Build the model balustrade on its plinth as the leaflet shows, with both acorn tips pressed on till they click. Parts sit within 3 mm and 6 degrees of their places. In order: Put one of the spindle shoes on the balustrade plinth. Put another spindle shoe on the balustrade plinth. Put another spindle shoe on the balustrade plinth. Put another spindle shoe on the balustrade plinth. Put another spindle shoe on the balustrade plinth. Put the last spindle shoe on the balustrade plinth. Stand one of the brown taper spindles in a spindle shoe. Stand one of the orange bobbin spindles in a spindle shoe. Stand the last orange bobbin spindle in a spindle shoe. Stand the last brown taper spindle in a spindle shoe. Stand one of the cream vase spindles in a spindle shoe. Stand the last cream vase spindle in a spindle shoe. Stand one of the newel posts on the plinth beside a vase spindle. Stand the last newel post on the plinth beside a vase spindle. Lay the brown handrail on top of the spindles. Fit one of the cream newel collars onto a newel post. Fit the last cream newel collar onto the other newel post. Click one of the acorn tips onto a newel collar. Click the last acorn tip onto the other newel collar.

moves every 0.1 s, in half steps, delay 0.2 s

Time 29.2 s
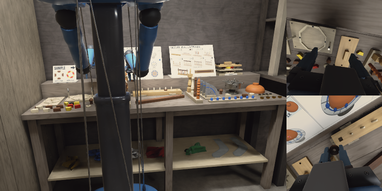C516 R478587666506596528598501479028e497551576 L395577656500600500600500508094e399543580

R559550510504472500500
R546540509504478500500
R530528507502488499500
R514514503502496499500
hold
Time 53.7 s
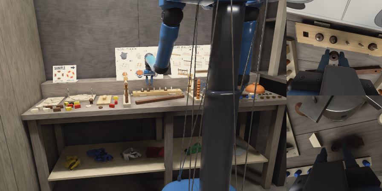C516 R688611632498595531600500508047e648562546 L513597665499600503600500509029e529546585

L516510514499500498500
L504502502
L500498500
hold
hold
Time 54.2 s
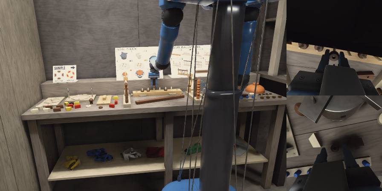C516 R688611632498595531600500508047e648562546 L522603672500600500600500509029e532541593

L498504501
L498508501
L498510501
L500510500501500502500
L500510500
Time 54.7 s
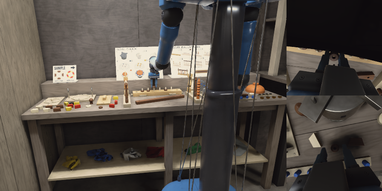C516 R688611632498595531600500508047e648562546 L522604672500600499600500509029e532541593

L500510500
L499512498
L499512498
L499512498
L499510498
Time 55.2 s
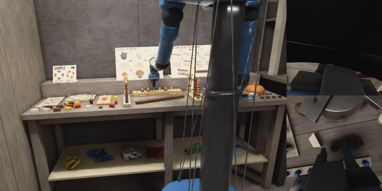C516 R688611632498595531600500508047e648562546 L522606672500600500600500509029e532541593

L500508500
L500510500
L500510500
L499510498
L499510498
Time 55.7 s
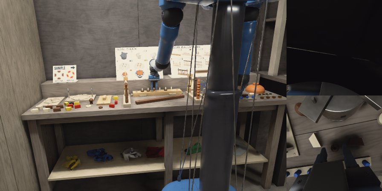C516 R688611632498595531600500508047e648562546 L522610672500600500600500509029e532541594

L499510498
hold
hold
L498500501500500500512
hold
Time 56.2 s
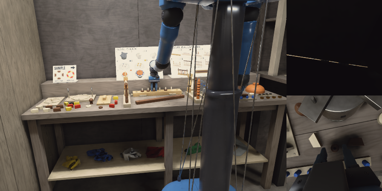C516 R688611632498595531600500508047e648562546 L522612672500600500600500509029e532540594

hold
hold
hold
hold
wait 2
R499510503 L502482499
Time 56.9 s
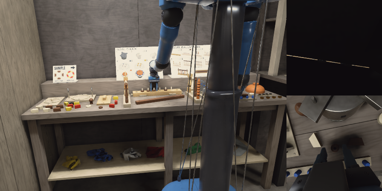C516 R688611632498595531600500508047e648562546 L522612672500600500600500509041e532540594

R499522506 L498462497
R500526504 L484446482
R501524502500498500500 L467438467500500500506
R500522500 L453434452
R500518500500500500460 L442434442
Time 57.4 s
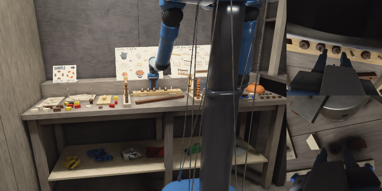C516 R688616633497595531600500509047e648562546 L519603670500600500600500509041e532542591

R500512500500500500460 L434438438501500502500
R500506500500500500460 L429444438507500503500
R500502500500500500463 L428448439512500504500
L426448441517500508500
R499502498 L424452442516498511500
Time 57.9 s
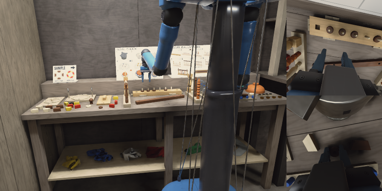C516 R688619633497595531600500509029e648562547 L502586654498600505600501509047e527550580

L422456441518498513500
L418460439516500514500
R500502500 L415466438510500512500
L412474440505498511500
L410484441499498510500
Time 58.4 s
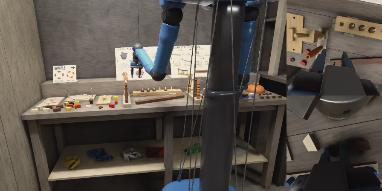C516 R688619633497595531600500509029e648562546 L481573638488597521599510510047e523555566

L410498441494500506500
L412512440489500502500
L414530441485498495500
L421544444482498490500
L428556447481500486500
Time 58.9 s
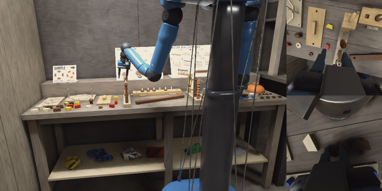C516 R688619633497595531600500509029e648562547 L457573621484597517598515510047e516555561

L432564449482500483500
L435568451484500486500
L438570452489500490500
L440572451494500494500
L441574452498498497500
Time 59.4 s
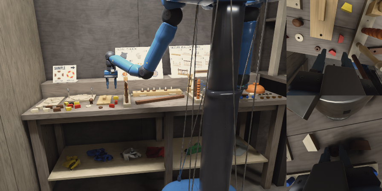C516 R688619633497595531600500509029e648562547 L437590607497600502600502509047e503551561

L444572453
L446564456
L460550467
L473534477
L488518489
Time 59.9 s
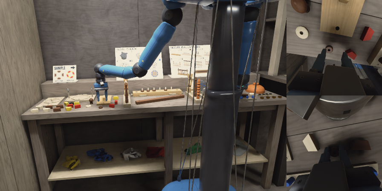C516 R688619633497595531600500509029e648562547 L422609594501600500600499510047e494546558

hold
hold
hold
hold
hold
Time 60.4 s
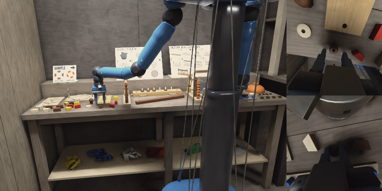C516 R688619633497595531600500509029e648562546 L419612591500600500600500510047e491545558

L501498502
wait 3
R500484500
R500466500
R494450502
R485438503
R461432506
